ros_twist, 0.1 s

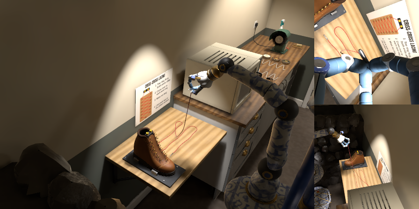R 544 -91 1316, 64 -11 -76, 28 -89 37, 3, tips 0 -9 133, 10 6 133, -8 3 133. Base. Camera 115 1136 2038, 38 -75 -54, -87 -48 5

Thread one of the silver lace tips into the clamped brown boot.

twist: {linear: {x: 0.000, y: 0.000, z: 0.000}, angular: {x: 0.00, y: 0.00, z: 0.00}}
gripper: {position: 0.000}
thumb: {thumb_x: 0.000, thumb_y: 0.000, thumb_z: 0.000}
index: {index_x: 0.000, index_y: 0.000, index_z: 0.000}
middle: {middle_x: 0.000, middle_y: 0.000, middle_z: 0.000}
cmd_vel: {linear: {x: -0.017, y: 0.032}, angular: {z: -0.01}}
